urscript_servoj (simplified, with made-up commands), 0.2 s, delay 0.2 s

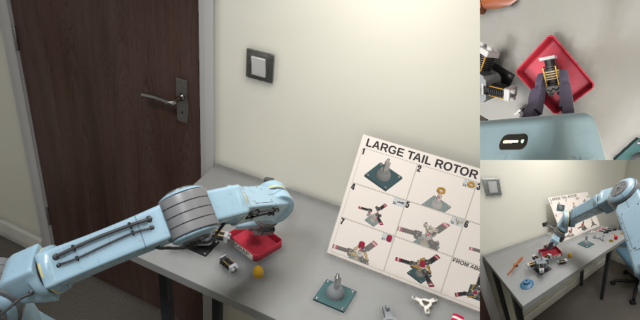R joints 54 64 46 75 -23 45 102, 681 -250 59, 43 37 -82, 65 -76 0, 21. Torso joints 510. Camera -462 -842 1092, 73 42 -54, 51 -86 2
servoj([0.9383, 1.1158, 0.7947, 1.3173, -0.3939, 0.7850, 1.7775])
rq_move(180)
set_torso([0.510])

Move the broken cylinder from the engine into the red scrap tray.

servoj([0.9459, 1.1675, 0.8039, 1.3189, -0.4281, 0.7464, 1.7924])
rq_move(255)
